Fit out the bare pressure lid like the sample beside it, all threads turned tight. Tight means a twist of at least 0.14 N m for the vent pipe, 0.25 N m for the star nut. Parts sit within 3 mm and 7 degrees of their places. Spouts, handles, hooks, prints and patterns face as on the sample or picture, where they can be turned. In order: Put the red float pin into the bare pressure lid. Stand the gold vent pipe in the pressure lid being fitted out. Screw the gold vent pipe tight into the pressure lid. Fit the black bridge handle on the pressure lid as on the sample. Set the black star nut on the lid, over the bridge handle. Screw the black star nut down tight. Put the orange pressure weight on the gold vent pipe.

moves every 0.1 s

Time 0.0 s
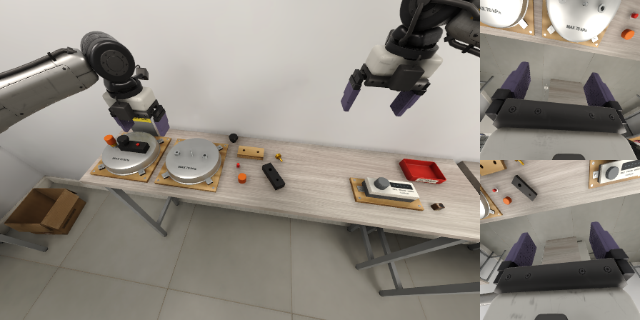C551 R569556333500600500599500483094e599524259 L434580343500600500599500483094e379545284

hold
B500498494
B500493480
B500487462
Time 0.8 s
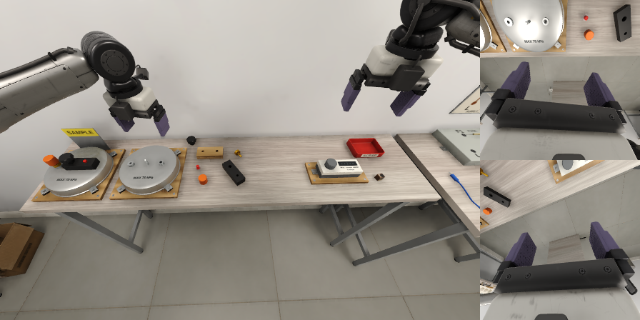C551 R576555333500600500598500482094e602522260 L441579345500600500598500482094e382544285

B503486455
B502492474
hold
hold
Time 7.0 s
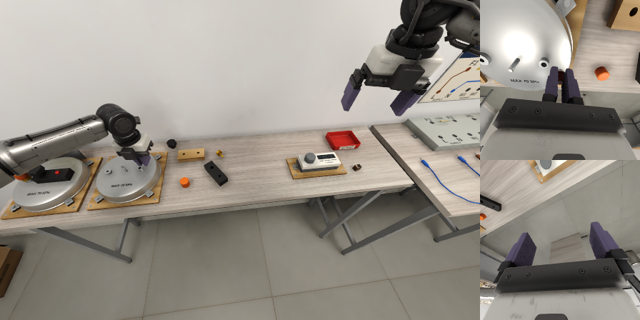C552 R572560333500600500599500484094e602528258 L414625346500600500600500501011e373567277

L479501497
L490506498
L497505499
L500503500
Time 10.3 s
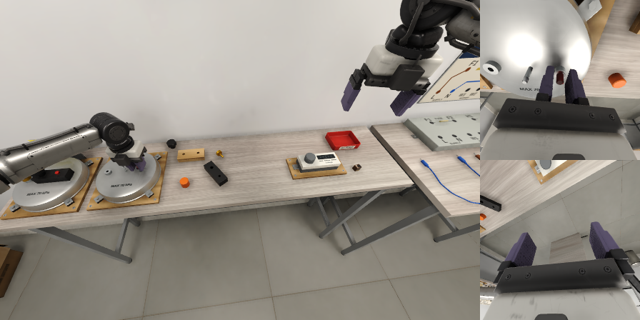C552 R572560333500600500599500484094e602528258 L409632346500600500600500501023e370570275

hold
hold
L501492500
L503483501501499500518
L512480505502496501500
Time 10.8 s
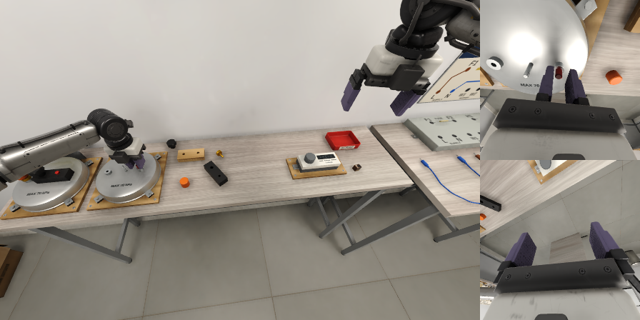C552 R572560333500600500599500484094e602528258 L409629346500600500600500501023e370569275

L524485510503493502500
L540496517505489504500
L552505521508485505500e534496529
L559510523509483506500
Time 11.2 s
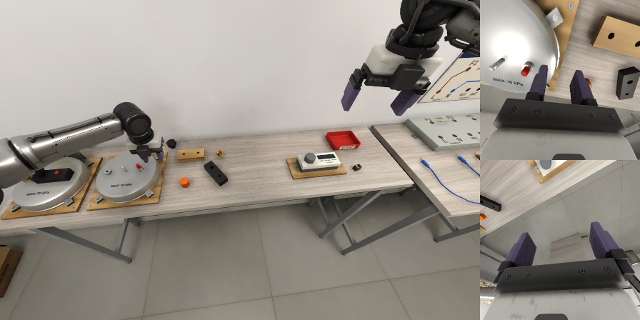C552 R572560333500600500599500484094e602528258 L427627353493599509598505520041e379567283

L559510524510483505500
L559510525510483505500
L560510525510483504500e556504529
L561510525511483503500e560504526
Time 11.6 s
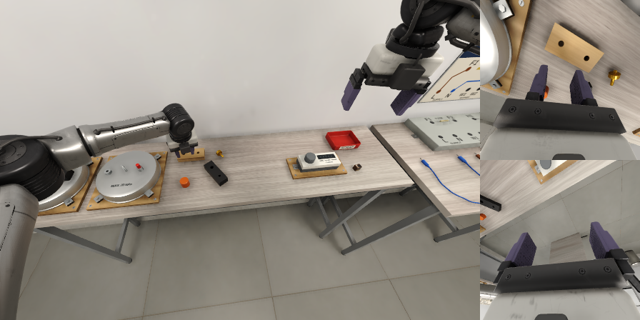C552 R572560333500600500599500484094e602528258 L448630362484597518591508541041e400568296

L559510524512484503500e562506522
L555510522512485503500e561509517
L549508520510486502500e557509511
L538506516508489501500
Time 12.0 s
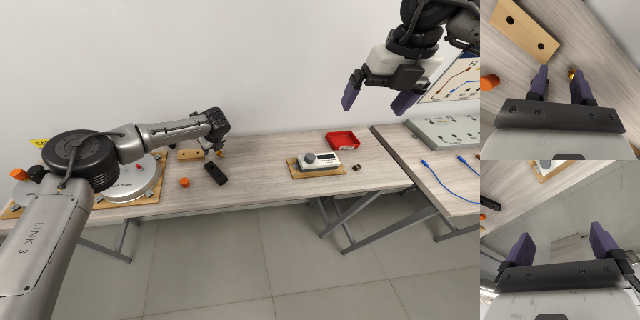C552 R572560333500600500599500484094e602528258 L471635371475593528580503560041e425571303

L527504512506493501500
L514503506504496501500
L507501503502498500500
L502500502
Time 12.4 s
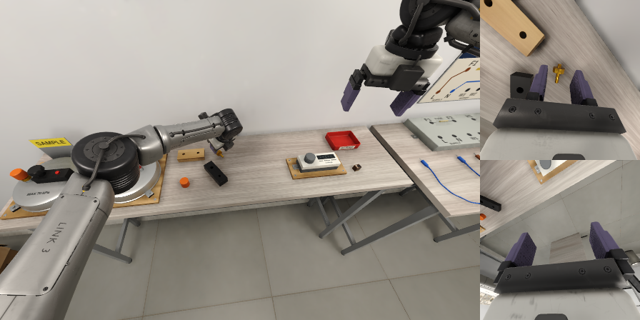C552 R572561333500600500599500484094e602528258 L479636374472591531575500566041e435574304

L501500501
hold
hold
hold
L499507500
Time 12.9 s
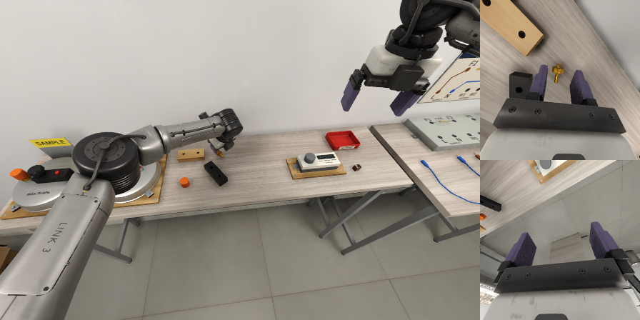C552 R572561333500600500599500484094e602528258 L479636374472591531575500566041e435574304

L499515500
L499522499
L499523499500501500500
L500519499
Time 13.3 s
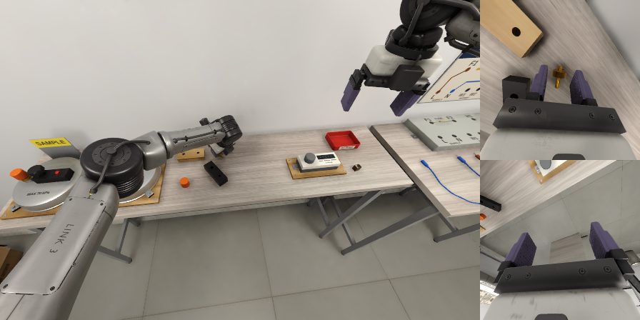C552 R572561333500600500599500484094e602528258 L478644374472591532575500566041e436578304

L500513500
L500506500
hold
L500500500
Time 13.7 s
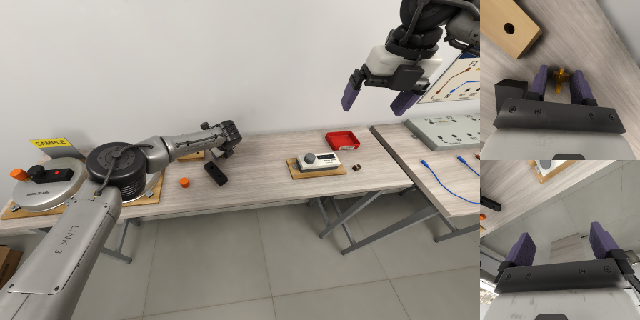C552 R572561333500600500599500484094e602528258 L478647374473591532575500566041e436580304

L500500500500500500493
hold
hold
hold
hold
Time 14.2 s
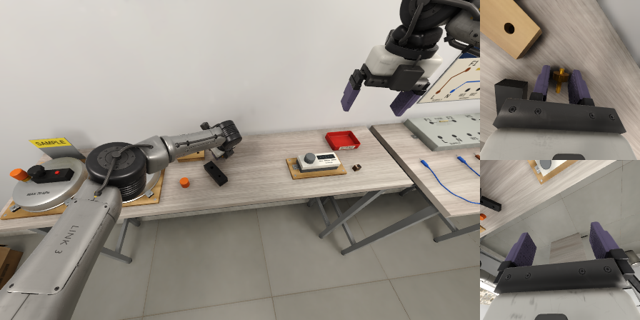C552 R572561333500600500599500484094e602528258 L478647374473591532575500566034e436581304

L500500500500500500493
hold
L500500500500500500493
hold
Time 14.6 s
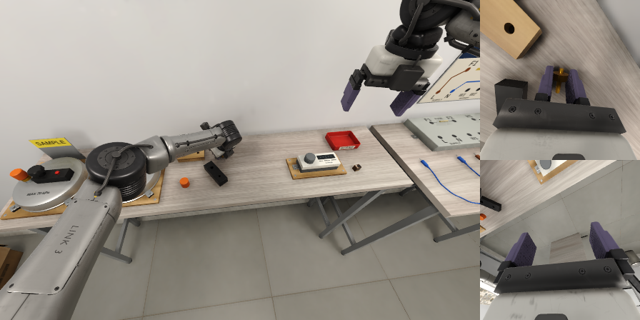C552 R572561333500600500599500484094e602528258 L478647374473591532575500566024e436581304

hold
hold
L500500500500500500493
L500500500500500500504
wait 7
Le497510499
Le495519498
Le494523497
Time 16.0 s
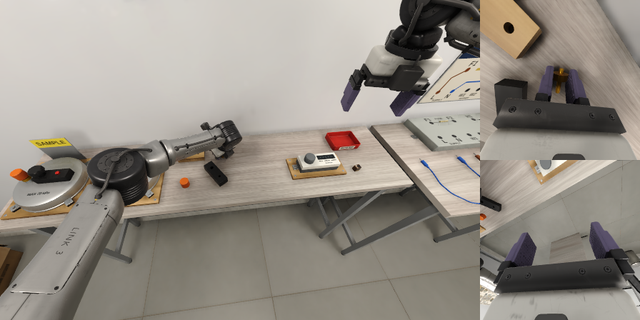C552 R572561333500600500599500484094e602528258 L478647374473591531575500566024e435584304

Le496521497
Le498523496
Le499523495
Le501523495
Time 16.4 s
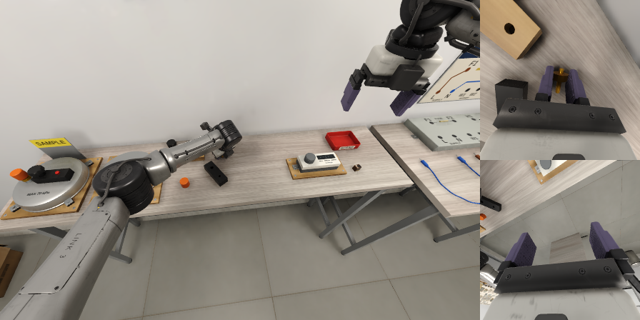C552 R572560333500600500599500484094e602528258 L478647374473591531575500566024e434593302

L501500500e503522495
Le504521494
Le505520494
L499495501e503513496
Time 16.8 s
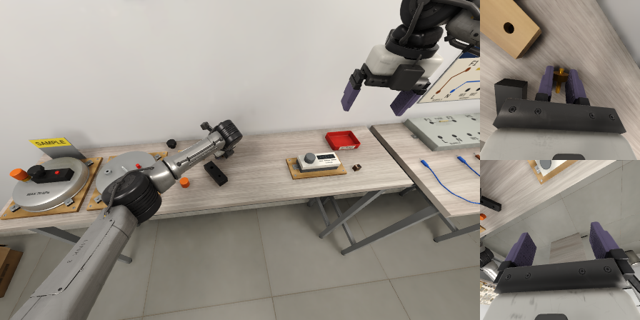C552 R572560333500600500599500484094e602528258 L479647374473591531575500566024e436602300

L499487500
L497472499501499499500
L493459498502498497500
L482455495504494493500
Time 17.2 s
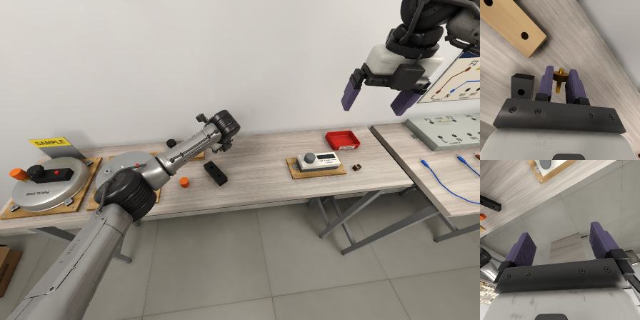C552 R572560333500600500599500484094e602528258 L477634374475591533574496567024e432600300

L470463489506490487500
L457476484507487481500
L448488481507484477500e431516476
L444494480507482474500e430518468
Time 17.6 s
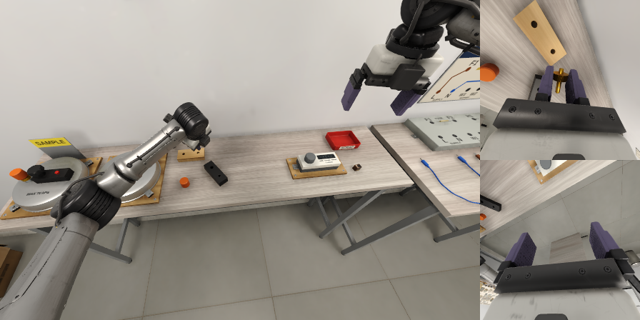C552 R572560333500600500599500484094e602528258 L459625367493592539555471578024e410603295

L444496479506482473500e433517462
L444495479505483473500e437514457
L444495480503483473500
L444494480502483472500
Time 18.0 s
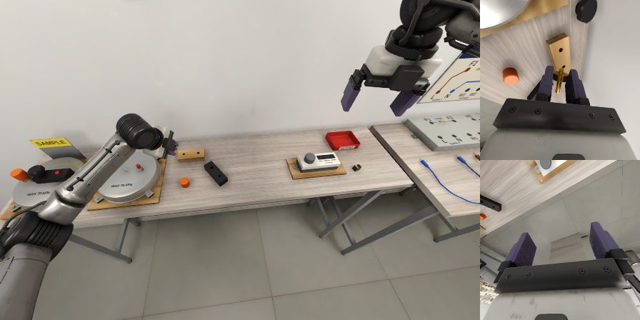C552 R572561333500600500599500484094e602528258 L436623359517587546519451585024e384609278

L444494480501484472500
L444494479500485472500
L444494479499485471500
L444494479497486471500e460484447
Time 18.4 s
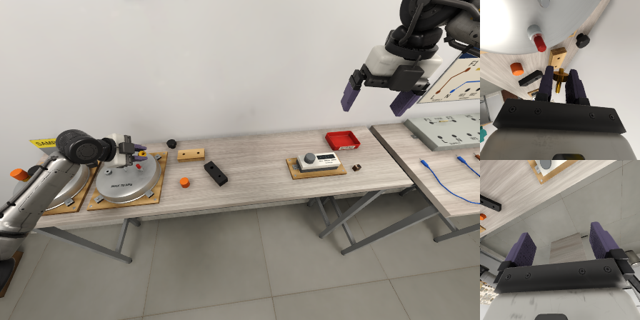C552 R572561333500600500599500484094e602528258 L413620350540575552479452585024e365609257

L443493480496487471500
L444492480495488471500
L446492480495489471500
L448494481494490472500e492507467
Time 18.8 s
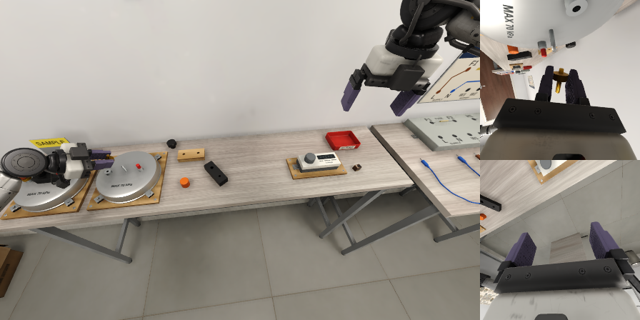C552 R572560333500600500599500484094e602528258 L390617342558558556449472582024e353600237

L448495481493491473500e501522475
L455504483493493476500
L465515486494495481500
L478525491496498487500
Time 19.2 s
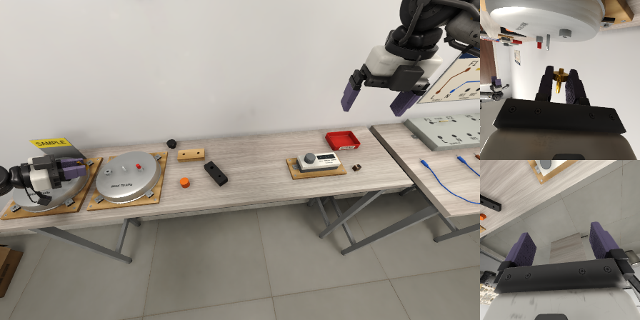C552 R572561333500600500599500484094e603528258 L374618336568545558437495578024e354609229

L490526496498499494500
L498521499499500498500
L501513500
L500506500
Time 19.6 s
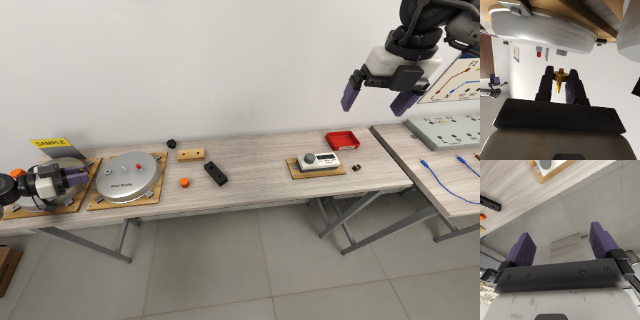C552 R572561333500600500599500484094e602528258 L372627335570541558437500577024e356615228

L500502500
hold
hold
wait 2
L506501505
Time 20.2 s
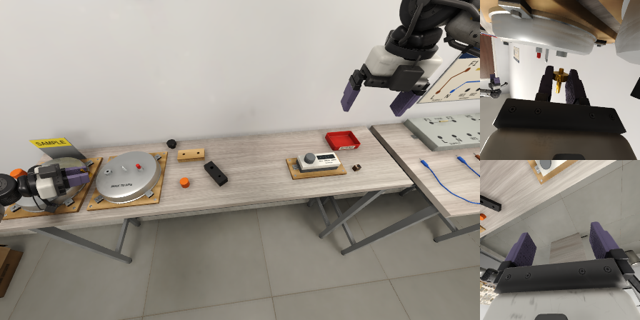C552 R572561333500600500599500484094e602528258 L372627335570542557437500577024e356615228

L512502511
L518504516
L521505518
L518506514
